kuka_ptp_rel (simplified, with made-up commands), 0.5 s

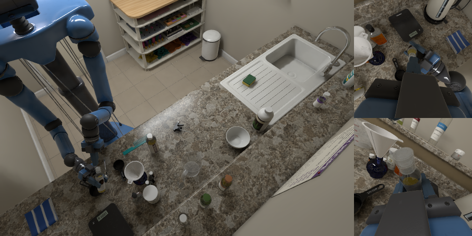R joints -2 -2 103 47 -26 -83, 632 -126 147, 93 35 -11, 35 -72 60, 41. L joints -29 27 113 7 -100 -7, 567 -88 252, 49 -41 -77, -64 -77 0, 0. Torso joints 761. Base. Camera 1103 79 1215, -43 28 -86, 61 79 -4

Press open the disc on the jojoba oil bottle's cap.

R: PTP_REL {A1 0.30, A2 0.22, A3 -0.46, A4 1.03, A5 0.40, A6 -1.46}
R: GRIP(34.8)
L: PTP_REL {A1 -0.03, A2 0.06, A3 -0.16, A4 -0.03, A5 0.07, A6 0.00}
L: GRIP(0.7)
